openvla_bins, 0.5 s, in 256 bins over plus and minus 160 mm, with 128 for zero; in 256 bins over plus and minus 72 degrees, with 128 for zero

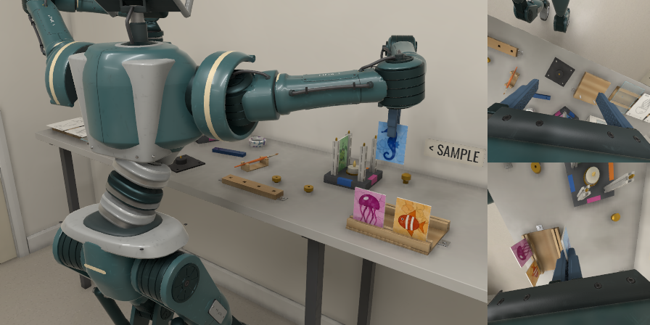R 381 -78 1201, 2 94 35, 62 -28 73, 2. L -272 -249 1452, 1 93 35, -87 -17 47, 110. Base. Camera 562, -1 -94 -35

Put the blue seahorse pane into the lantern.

85 70 189 131 126 126 0 128 128 128 128 128 128 255 128 128 128
